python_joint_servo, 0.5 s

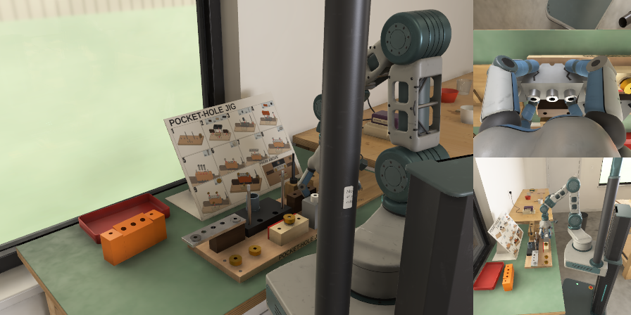R joints 55 -67 -1 138 0 43 -56, 401 -85 45, 0 0 -100, 38 93 0, 69, tips 0 -45 157, 45 0 157, 0 43 157, -43 0 157. Torso joints 583. Base. Camera -545 454 609, 89 -27 -37, -31 -95 -4
arm.servo_j([0.969, -1.171, -0.026, 2.411, -0.004, 0.756, -0.977])
arm.gripper.move(0.069)
arm.move_thumb(0.000, -0.045, 0.157)
arm.move_index(0.045, 0.000, 0.157)
arm.move_middle(0.000, 0.043, 0.157)
arm.move_ring(-0.043, 0.000, 0.157)
torso.move(0.583)
base.move(0.000, 0.000, 0.000)

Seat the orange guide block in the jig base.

arm.servo_j([0.945, -1.182, -0.205, 2.320, -0.003, 1.021, -0.899])
arm.gripper.move(0.081)
arm.move_thumb(0.000, -0.050, 0.157)
arm.move_index(0.050, 0.000, 0.157)
arm.move_middle(0.000, 0.050, 0.157)
arm.move_ring(-0.049, 0.000, 0.157)
